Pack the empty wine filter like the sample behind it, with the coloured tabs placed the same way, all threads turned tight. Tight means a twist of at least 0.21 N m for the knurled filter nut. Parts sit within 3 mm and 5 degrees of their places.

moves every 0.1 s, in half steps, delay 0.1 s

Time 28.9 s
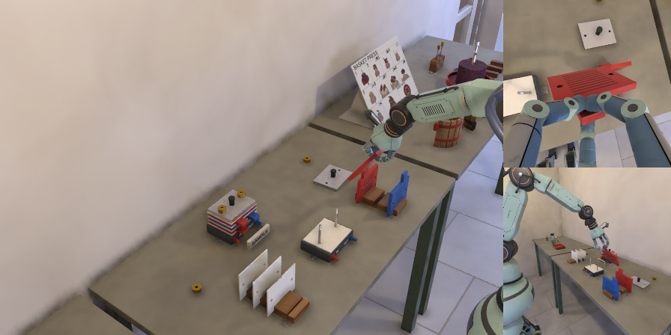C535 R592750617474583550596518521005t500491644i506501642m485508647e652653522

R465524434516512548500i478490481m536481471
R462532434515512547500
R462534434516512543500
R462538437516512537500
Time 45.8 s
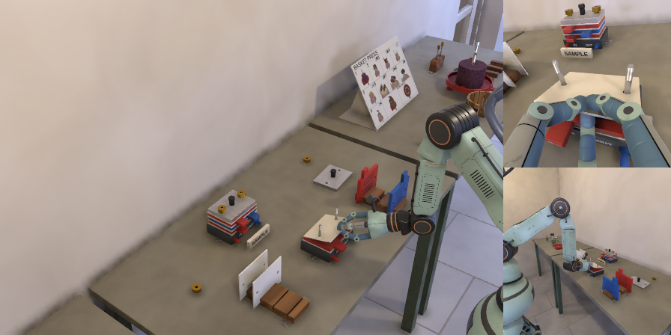C535 R568797586410534526542560568000t500493645i506502645m492506646e628689561

Rt500505497i493497496m507495496
Rt500499500i501500500m499500500
Rt500497500i503501500m497501500
Rt500495500i504502500m496502500
Rt500493500i507505500m494503499
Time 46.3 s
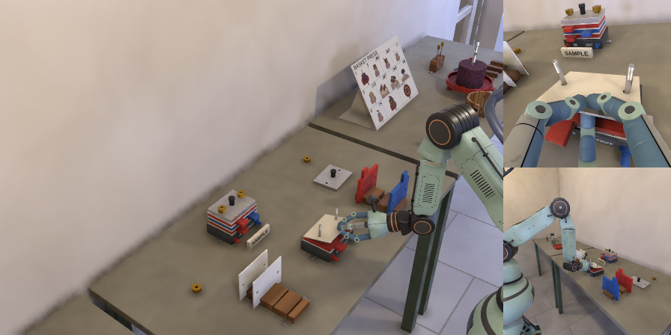C535 R568797586410534526542560568004t500491646i508502646m489507647e628688561

Rt500494501i506505501m495502500
Rm498501500
R501500501i502502501
R506500500t500499500
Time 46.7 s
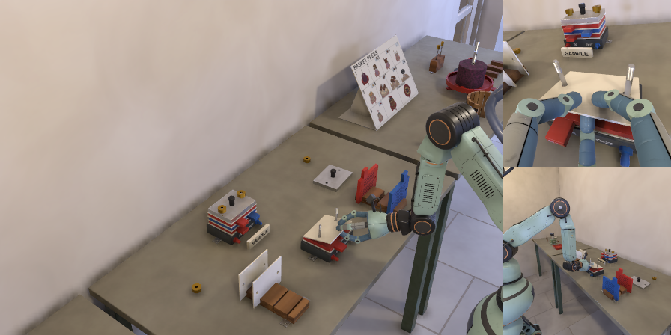C535 R568797586410534526542560568017t500484646i514507646m484509646e628688561

R511500497i501501500
R521498493m500499500
R528498492
R530498494
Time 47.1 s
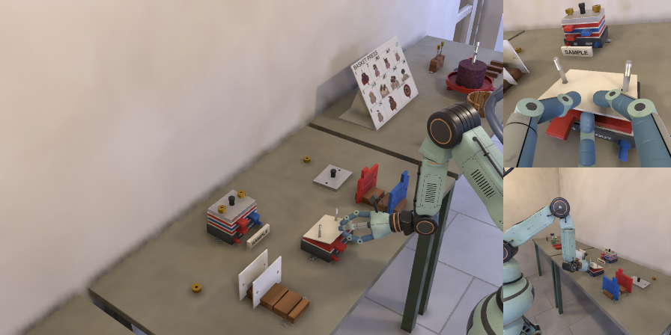C535 R571797585410534526542560568019t500483646i515508647m484509647e630688562

R526498492
R514498495
hold
hold
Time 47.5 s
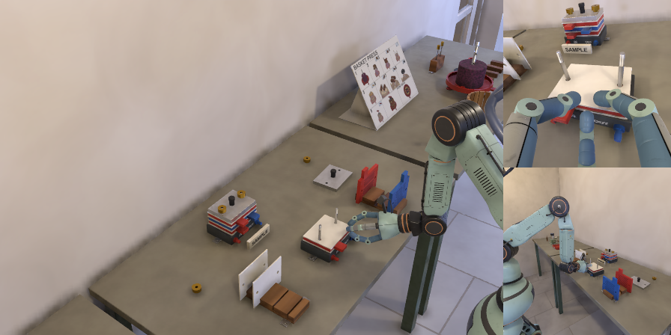C535 R576796584410534526542560568019t500483646i515508647m484509646e632687563

R505492509504502490500t500493500i505503500m495503500
R514484517510506476500t500485500i513508500m487508500
R525474529515512461500
R535468542517516451500t500492500m492505500
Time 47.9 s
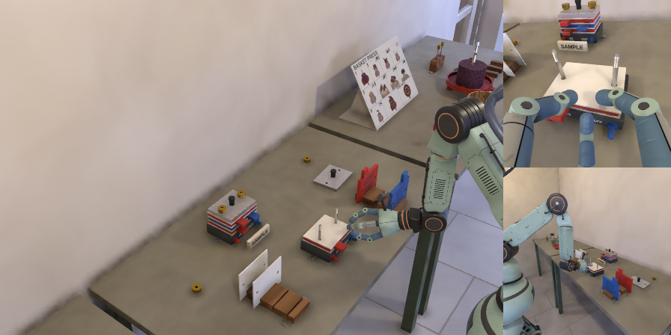C535 R578794587415544530551551569037t500473646i523513647m477513647e635678555

R544464552515518447500
R550464558510520446500
R553464560502522448500
R551466562497524450500
